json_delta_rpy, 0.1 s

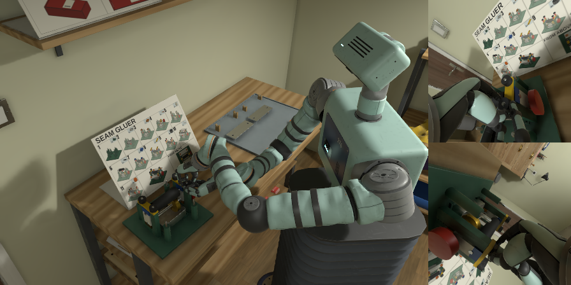R 518 -93 150, 77 -58 -25, 60 80 0, 10, tips 12 23 104, 13 53 105, 5 38 52. L 523 -94 155, 1 1 -100, -99 16 -1, 8, tips 13 -25 104, 13 -55 105, 6 -37 53. Base. Camera 463 763 992, -3 -79 -61, -100 4 0

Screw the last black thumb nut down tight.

{"right": {"rotation": {"roll": 0.0, "pitch": 0.0, "yaw": -2.3}, "grip": 0.00}, "left": {"position": {"x": -0.3, "y": 0.4, "z": -0.1}, "rotation": {"roll": -0.2, "pitch": 0.2, "yaw": -2.3}, "grip": 0.00}}
